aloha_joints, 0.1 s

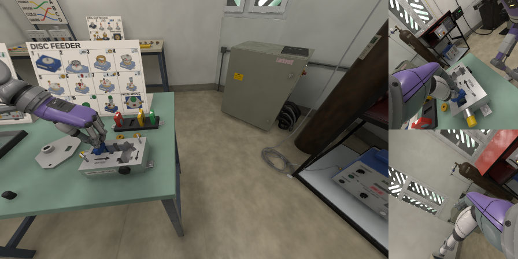R joints 51 118 31 134 -121 75 -5, 454 -298 496, 96 27 5, 28 -95 -11, 96, tips 15 -12 123, 21 106 124, 4 106 125, -13 107 122. L joints 131 68 -97 97 129 -72 -68, 478 240 80, 2 -5 -100, 3 100 -5, 0, tips 15 -43 124, 24 -52 125, 6 -51 125, -10 -41 61. Torso joints 332. Base. Head -7 43. Camera 194 -10 367, 72 -9 -69, -12 -99 0
[2.294, 1.179, -1.689, 1.696, 2.256, -1.264, -1.189, 0.00, 0.015, -0.043, 0.124, 0.024, -0.052, 0.125, 0.006, -0.051, 0.125, -0.010, -0.041, 0.061, 0.886, 2.052, 0.535, 2.337, -2.103, 1.302, -0.096, 1.00, 0.015, -0.012, 0.123, 0.021, 0.106, 0.124, 0.004, 0.106, 0.125, -0.013, 0.107, 0.122, 0.332, 0.000, 0.000, 0.000, -0.125, 0.755]

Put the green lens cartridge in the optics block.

[2.309, 1.177, -1.676, 1.694, 2.259, -1.286, -1.171, 0.00, 0.016, -0.047, 0.123, 0.023, -0.051, 0.124, 0.006, -0.048, 0.125, -0.010, -0.041, 0.061, 0.887, 2.052, 0.535, 2.337, -2.103, 1.302, -0.097, 1.00, 0.015, -0.012, 0.123, 0.021, 0.106, 0.124, 0.004, 0.106, 0.125, -0.013, 0.107, 0.122, 0.332, 0.000, 0.000, 0.000, -0.125, 0.755]
